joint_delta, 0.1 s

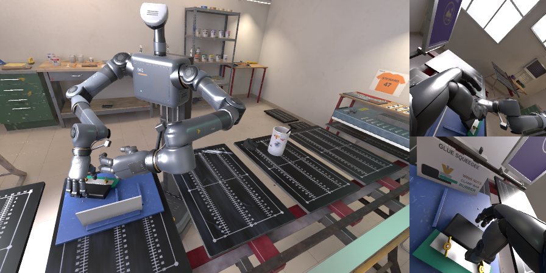R joints 53 32 -70 93 39 -65 52, 582 17 45, -15 -7 -99, 91 39 -17, 69, tips 17 4 124, 27 89 125, 6 89 124, -16 90 121. L joints 39 69 -28 81 142 -66 15, 599 232 296, -37 -89 -25, -93 34 15, 36, tips 17 -21 124, 26 -73 124, 6 -73 125, -13 -40 67. Torso joints 767. Base. Camera 919 651 648, -80 -33 -50, -42 90 8

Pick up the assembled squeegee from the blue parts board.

R491492493485488514501499t500500500i500500499m500500500r500500500 L500500500500500500500501t500501500i500500500m500500500r500500500 B500500500
